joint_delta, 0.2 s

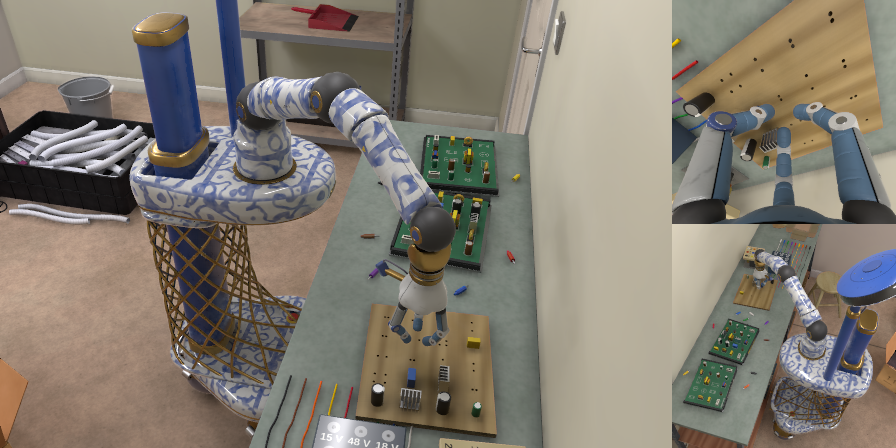R joints 41 59 -6 57 5 65 -81, 499 -427 82, -1 0 -100, 83 56 -1, 26, tips 0 -21 146, 18 11 146, -18 10 146. Torso joints 539. Base. Camera 517 -1224 940, -17 78 -61, 98 22 0

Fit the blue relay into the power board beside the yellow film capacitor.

R500499500502500500500499t500500500i500500500m500500500 B500466500
